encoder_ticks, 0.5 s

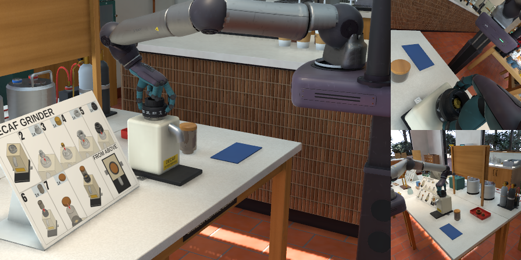R joints -35 84 -67 53 -127 -108 -27, 569 74 205, 1 -2 -100, -98 -22 0, 67, tips 15 6 124, 24 88 126, 6 88 125, -10 42 56, -22 42 51. Torso joints 846. Base. Camera -216 1616 675, 37 -88 -30, -92 -39 1
1650,2999,1290,2656,602,818,1738,67,15,6,124,24,88,126,6,88,125,-10,42,56,-22,42,51,846,0,0,2048

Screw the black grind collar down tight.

1756,2894,1423,2817,862,919,2335,52,18,29,122,23,78,126,6,77,124,-10,43,56,-21,41,51,846,0,0,2048
